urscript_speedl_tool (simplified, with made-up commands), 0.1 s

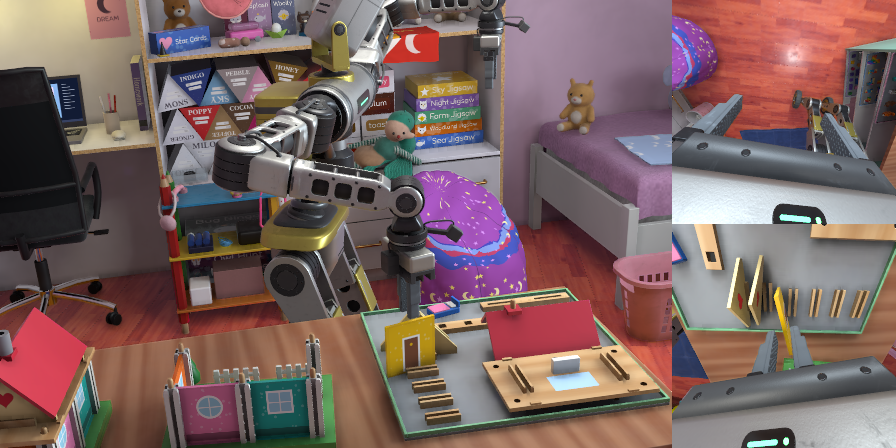R 89 673 1295, 0 100 0, 38 0 -92, 20. L 383 457 2157, 0 100 0, -24 0 -97, 110. Base. Camera 1608, -2 36 93, 100 6 0

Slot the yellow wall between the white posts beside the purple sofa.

right: speedl(in_tool([0.000, 0.000, 0.059, 0.00, 0.00, 0.00]), a=5)
right: rq_move(209)
left: speedl(in_tool([0.000, 0.000, 0.000, 0.00, 0.00, 0.00]), a=5)
left: rq_move(0)
set_base([0.000, 0.000, 0.00])
